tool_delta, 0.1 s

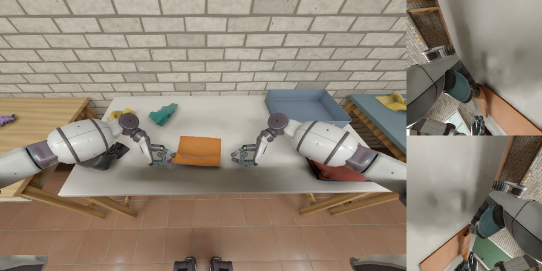R 157 638 363, -91 41 8, 11 43 -90, 0, tips 21 47 153, 24 70 155, 9 54 88. L -156 638 362, 91 40 8, 11 -43 90, 0, tips 21 -49 152, 24 -71 154, 9 -55 81. Base. Head 0 52. Camera 1483, 0 79 62, 100 0 0

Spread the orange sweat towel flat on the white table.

R500500495500500500500t500499500i500501500m500500505 L500500495500500500500t500499500i500502500m500501500 B500500500 E500500
